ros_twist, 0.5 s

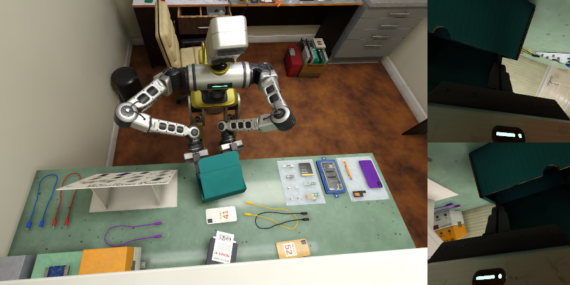R 480 -124 112, 83 11 -54, -9 99 8, 2. L 449 56 110, 92 19 -34, -23 97 -8, 2. Base. Camera 797 -118 1056, -46 7 -89, 10 99 3

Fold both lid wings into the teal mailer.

right_twist: {linear: {x: -0.001, y: -0.001, z: 0.000}, angular: {x: 0.01, y: -0.02, z: 0.00}}
right_gripper: {position: 0.044}
left_twist: {linear: {x: 0.000, y: 0.000, z: 0.000}, angular: {x: 0.00, y: 0.00, z: 0.00}}
left_gripper: {position: 0.004}
cmd_vel: {linear: {x: 0.000, y: 0.000}, angular: {z: 0.000}}
